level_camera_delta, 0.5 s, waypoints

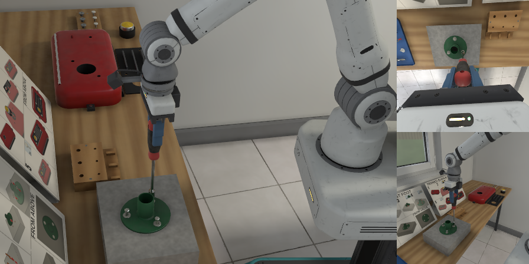R -34 790 964, -1 100 0, -28 0 96, 31. Base. Camera 1065, 5 63 78, 100 -7 0

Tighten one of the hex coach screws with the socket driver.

R500500496499637500469 B501500500
